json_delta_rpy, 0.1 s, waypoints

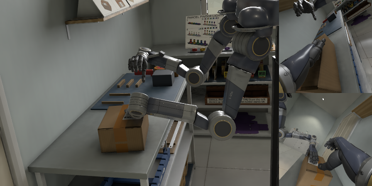R 508 -119 231, -2 79 -62, 12 61 78, 70, tips 15 4 125, 22 89 125, 4 89 125, -12 89 121, -27 89 109. L 505 97 68, 7 -26 -96, -20 94 -27, 29, tips 55 -104 74, 27 -143 96, 5 -153 102, -18 -145 97, -40 -123 85. Base. Camera 316 1367 668, 13 -93 -33, -99 -10 -11

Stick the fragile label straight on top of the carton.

{"right": {"position": {"x": -4.0, "y": -10.5, "z": 5.0}, "rotation": {"roll": 0.3, "pitch": 0.0, "yaw": 0.2}, "grip": 0.80, "thumb": {"thumb_x": -0.3, "thumb_y": -4.1, "thumb_z": 0.0}, "index": {"index_x": -0.5, "index_y": 4.6, "index_z": 0.0}, "middle": {"middle_x": 0.0, "middle_y": 4.3, "middle_z": 0.0}, "ring": {"ring_x": 0.0, "ring_y": 4.6, "ring_z": 0.0}, "little": {"little_x": -0.6, "little_y": 5.6, "little_z": -2.0}}, "left": {"position": {"x": 6.4, "y": -3.4, "z": -10.0}, "rotation": {"roll": 3.4, "pitch": 1.6, "yaw": -0.3}, "grip": 0.15, "thumb": {"thumb_x": 0.2, "thumb_y": 0.1, "thumb_z": 0.0}, "index": {"index_x": 0.0, "index_y": 1.4, "index_z": 2.1}, "middle": {"middle_x": 3.1, "middle_y": 18.3, "middle_z": 16.3}, "ring": {"ring_x": 0.0, "ring_y": -1.1, "ring_z": -1.2}}, "base": {"forward": 0.0, "left": 0.5, "turn_left": 0.0}}
